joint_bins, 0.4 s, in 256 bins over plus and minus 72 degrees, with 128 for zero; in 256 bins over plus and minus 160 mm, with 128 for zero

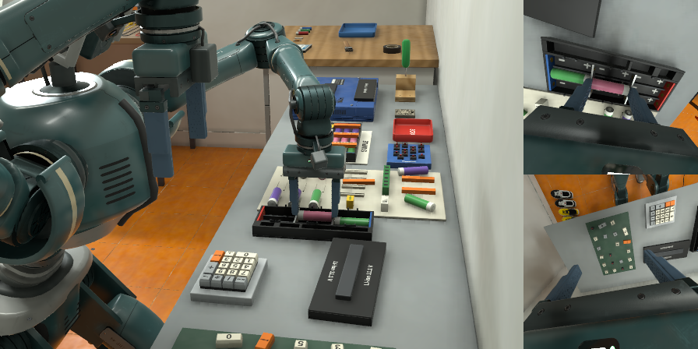R joints 160 52 -117 102 -44 112 -131, 319 -264 327, 0 0 -100, 0 100 0, 110. L joints 110 46 -109 115 -79 80 -24, 405 176 38, 0 0 -100, -100 -1 0, 64. Torso joints 264. Base. Camera 564 -907 577, -21 89 -39, 98 22 -4

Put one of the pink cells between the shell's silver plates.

128 128 128 128 128 128 128 255 128 128 128 128 127 128 128 125 128 128 128 128
